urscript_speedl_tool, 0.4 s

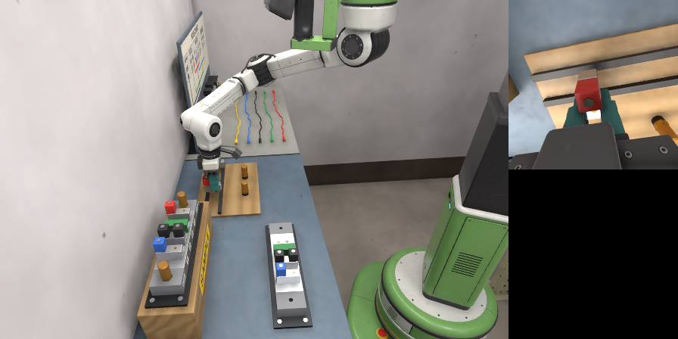R -168 650 865, -1 100 0, -3 0 100, 21. Base. Camera 1576, -3 56 83, 100 5 0

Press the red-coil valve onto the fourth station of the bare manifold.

speedl(in_tool([-0.060, -0.070, -0.169, 0.00, 0.00, 0.00]), a=5)
rq_move(255)
set_base([0.000, 0.000, 0.000])
